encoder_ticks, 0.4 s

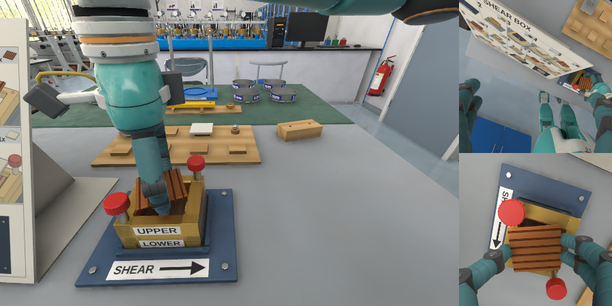R joints 76 35 -65 104 76 -95 86, 400 -36 88, 0 -1 -100, 100 -7 0, 55, tips 0 -36 145, 12 36 147, -12 36 147. L joints 113 56 -67 70 -74 114 -46, 504 206 425, 0 0 -100, 0 -100 0, 126, tips 0 75 145, 12 -74 147, -12 -74 147. Torso joints 482. Base. Head -25 33. Camera 189 -38 258, 76 -35 -54, -42 -91 0
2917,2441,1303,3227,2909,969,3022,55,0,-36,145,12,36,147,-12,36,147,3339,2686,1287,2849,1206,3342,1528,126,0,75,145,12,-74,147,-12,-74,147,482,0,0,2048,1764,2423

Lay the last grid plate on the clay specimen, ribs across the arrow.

2896,2433,1313,3224,2888,965,3176,40,0,-24,144,12,26,146,-12,27,146,3339,2686,1287,2848,1206,3342,1527,126,0,75,145,12,-74,147,-12,-74,147,482,0,0,2048,1764,2423
